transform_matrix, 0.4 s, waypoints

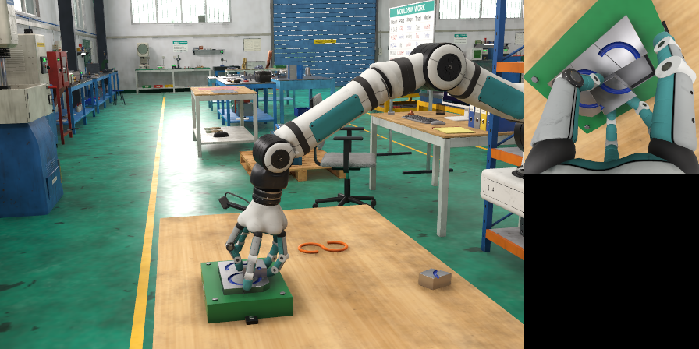R 782 81 68, 15 -9 -98, -99 -1 -15, 48, tips 0 -33 147, 90 -29 145, 20 25 146, -19 25 147, -89 -29 145. Base. Camera 933 1227 520, -14 -97 -21, -99 15 -2
matrix: -0.008 -0.988 0.154 0.782 -0.996 -0.006 -0.091 0.081 0.091 -0.154 -0.984 0.068; gripper: 0.048; thumb: 0.000 -0.033 0.147; index: 0.090 -0.029 0.145; middle: 0.020 0.025 0.146; ring: -0.019 0.025 0.147; little: -0.089 -0.029 0.145
base: 0.000 0.000 0.000

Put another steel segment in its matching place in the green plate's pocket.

matrix: -0.008 -0.988 0.157 0.781 -0.996 -0.006 -0.091 0.081 0.090 -0.157 -0.983 0.061; gripper: 0.033; thumb: 0.000 -0.012 0.138; index: 0.089 -0.029 0.145; middle: 0.021 0.011 0.141; ring: -0.019 0.009 0.141
